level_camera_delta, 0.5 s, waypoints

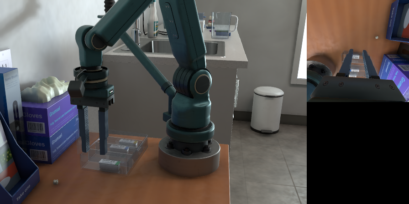R -122 319 673, 0 100 0, -96 0 27, 30. Camera 397, 0 31 95, 100 -1 0

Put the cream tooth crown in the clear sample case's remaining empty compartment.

R419535478499499500500
